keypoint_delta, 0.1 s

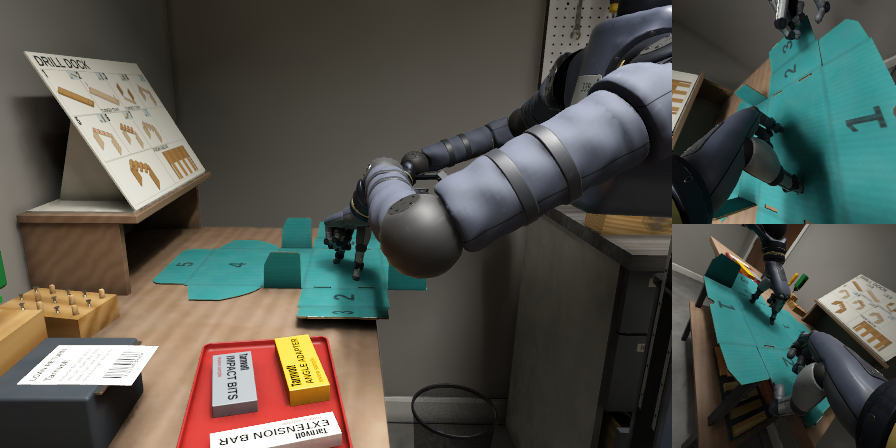R 100 332 1138, -27 91 -30, -61 -40 -68, 28, tips 16 17 107, 16 77 107, 6 43 74, -10 40 66, -22 39 59. L 20 344 927, -18 98 -6, 40 2 -92, 60, tips 12 7 124, 14 -91 127, 6 -45 63, -10 -43 56, -22 -42 51. Base. Camera 339, 0 27 96, 100 0 0

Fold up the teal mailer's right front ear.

R510533497491496487497496495t500499499i500501501m500500500r500500500l500500500 L497518497497499510509502483t503483503i502508501m500500500r500500500l500500500 B500500500
